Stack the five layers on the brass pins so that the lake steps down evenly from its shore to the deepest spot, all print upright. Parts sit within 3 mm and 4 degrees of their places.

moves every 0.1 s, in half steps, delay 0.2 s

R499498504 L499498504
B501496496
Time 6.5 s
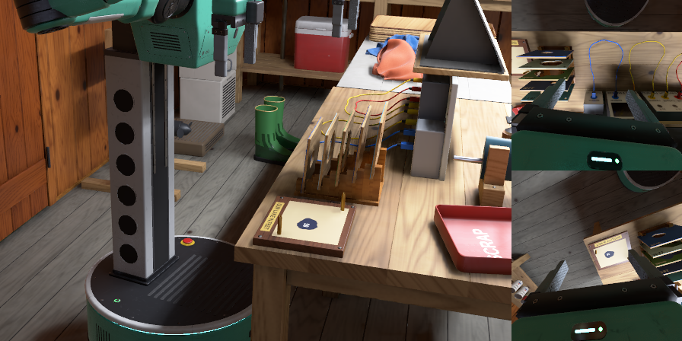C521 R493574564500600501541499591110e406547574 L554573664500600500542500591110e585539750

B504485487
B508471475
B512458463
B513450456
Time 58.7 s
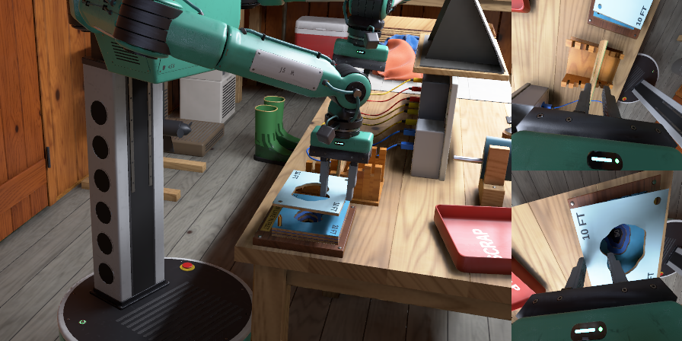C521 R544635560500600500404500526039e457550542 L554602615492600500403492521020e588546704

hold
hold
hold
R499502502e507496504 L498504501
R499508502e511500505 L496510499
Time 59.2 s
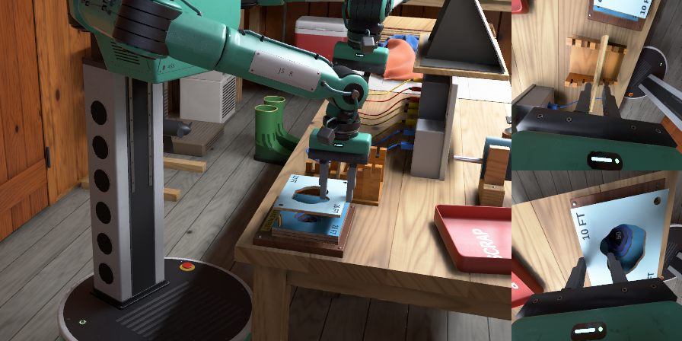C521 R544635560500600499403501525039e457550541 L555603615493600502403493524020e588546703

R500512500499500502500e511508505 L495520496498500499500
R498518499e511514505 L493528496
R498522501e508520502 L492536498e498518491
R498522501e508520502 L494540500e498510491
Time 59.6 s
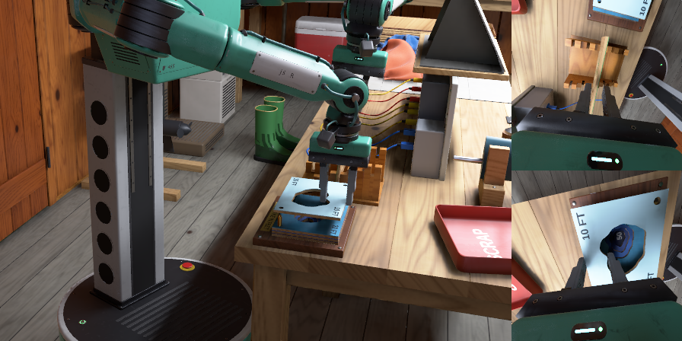C521 R544638559499600499403500525039e458550542 L554608614493600501403493524020e588549702

R498520501 L496532501e498514491
R499520502 L497526503
L499510502
R499500502 L499502502
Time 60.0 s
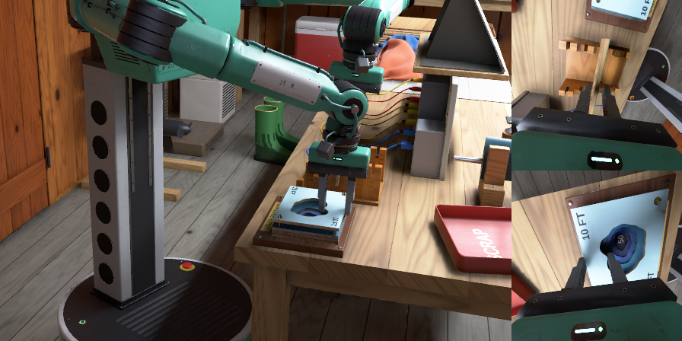C521 R543643559499600499403500525039e459553542 L553615614493600501403493524020e588551702

hold
hold
L499498502501502498480
hold
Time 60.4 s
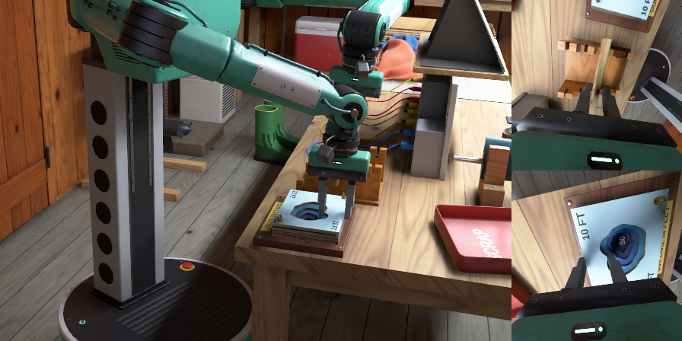C521 R543643559499600499403500525039e459553542 L554616614494600501403494524017e588552702

L498498501500500500500
hold
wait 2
R499498502500500500510 L499484502
R499498502500500500508 L501466502
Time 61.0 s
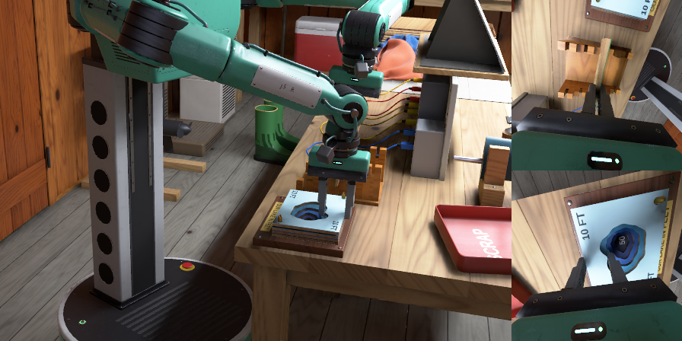C521 R543643559499600499403500525039e459553542 L553616614494600501403494525005e588552701

L502442501
R498496501 L502428499
R498484501 L499430496499498502500
R498468501 L498446493500498506500
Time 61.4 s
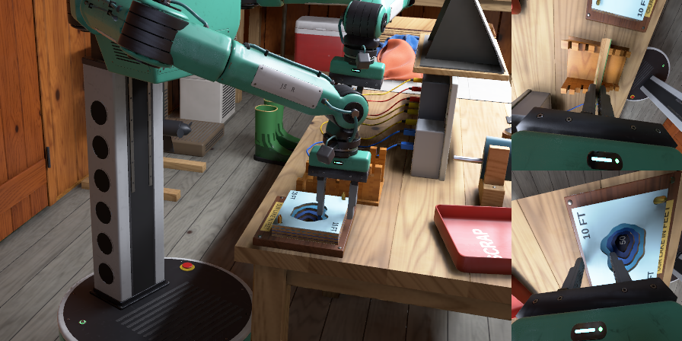C521 R544643560499600499403500525047e459553542 L554607614494600501403494525005e588546702

R495448503501498498500 L495466488502496509500
R491434504500498494517 L493480481501494511500
R481430509497494487500e457464484 L490484476501494513500
R471430515498490479500e438464478 L489482474500494515500
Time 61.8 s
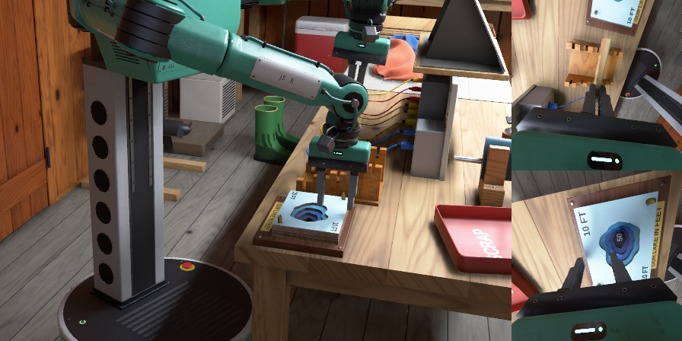C521 R543635560501600499403501524047e455548541 L554597611489599502403489522005e587544700

R462428518497488472500e420470475 L485480471500492516500
R457424521498488468500e405474476 L484478467500490521500
R454418522499486466500e402478481 L484476462502490521500
R454418522497486466500e400482487 L486478463502490521500
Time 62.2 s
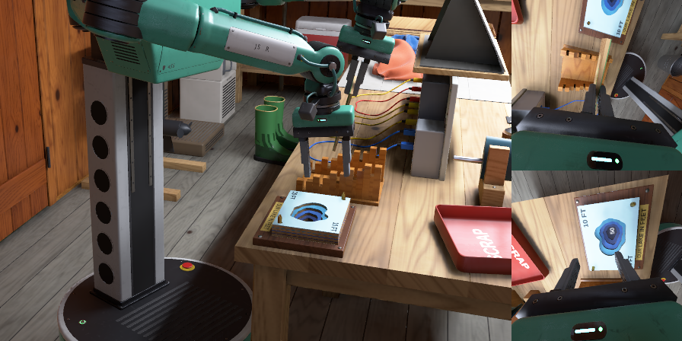C521 R536619563519598498403519517064e437540535 L551593605476597501404476517005e585546695

R454418524497486466500 L484476462500490521500
R456418525497486468500 L485476465500490521500
R456418525497486468500 L485476465500490523500
R458422526499486466500 L486476463500490523500
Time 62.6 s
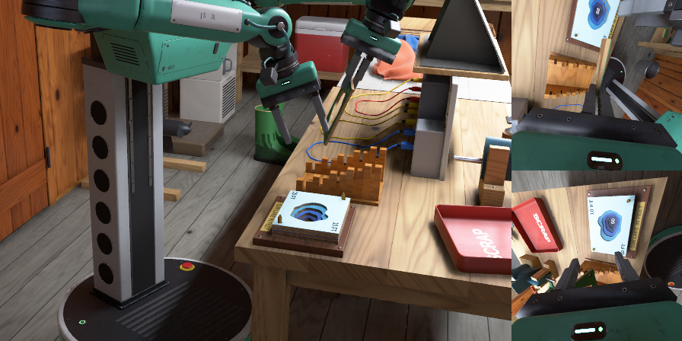C521 R526601568544590499411544506064e414538533 L548588596460592500409460509005e582548687

R463432521498486468500 L486474463500490521500
R472446517497488472500e431512508 L486474463500490521500
R484466512498490477500e452506509 L487476463502488521500
R496484507500492485500e474506505 L487476465500490521500
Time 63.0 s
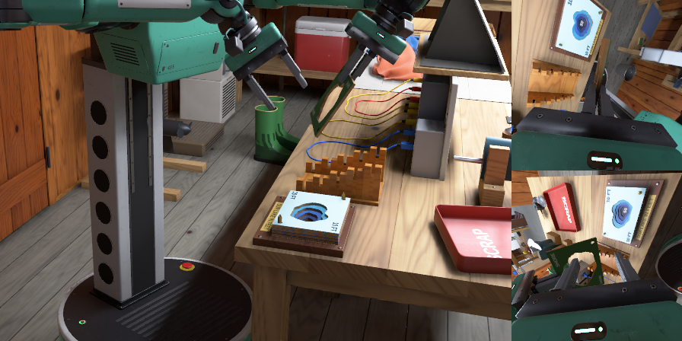C521 R517585572565576503424565496064e394540535 L544582587445584497416445502005e579550680

R501494504500496494500e492510500 L490478470499492518500
L492480475500492515500
L494488486501494511500
L497494497
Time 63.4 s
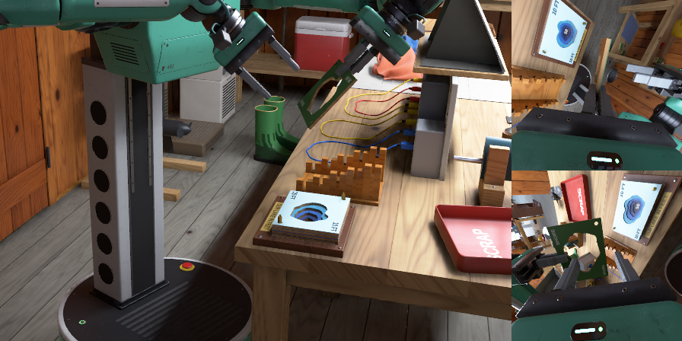C521 R516582573572569506431572493064e390542535 L542577578433574493427432495005e575552675

R499498504 L498496501
hold
hold
L499498504
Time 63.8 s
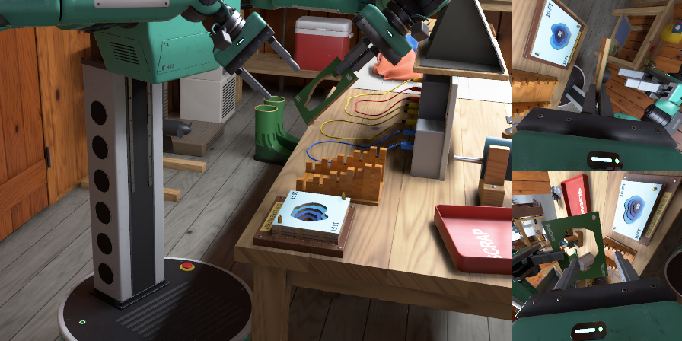C521 R516582573572570506431572493064e390542535 L541577577431572493428431494005e575552674

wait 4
L500498506
hold
L499498504
hold
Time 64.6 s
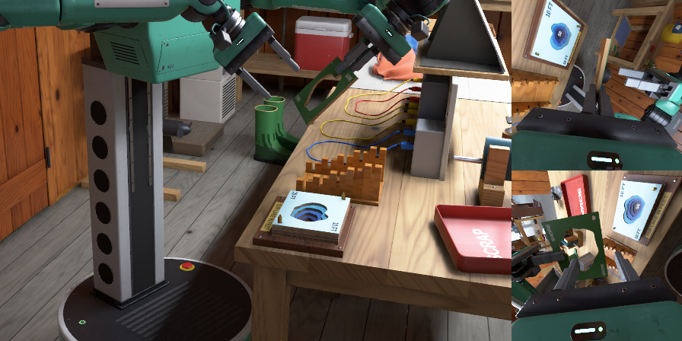C521 R516582573572570506431572493064e390542535 L542577577431572493428431494005e575552674

R504502501500500500464
R509510498
R518522495501500498500
R529532492
R532536488
